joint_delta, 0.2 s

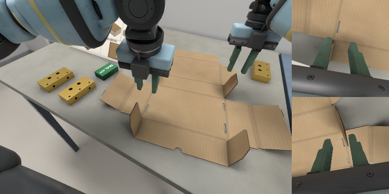R joints 131 2 -86 29 -86 108 -153, 658 -127 108, -15 -1 -99, 1 -100 1, 30. L joints 134 32 -83 111 96 -98 80, 477 112 117, 15 1 -99, 1 -100 -1, 30. Torso joints 332. Base. Head 19 47. Camera 214 26 372, 65 22 -73, 32 -95 0

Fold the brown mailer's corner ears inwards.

R501499500498500500499500 L503535513623505500588500 B500500500 E500500
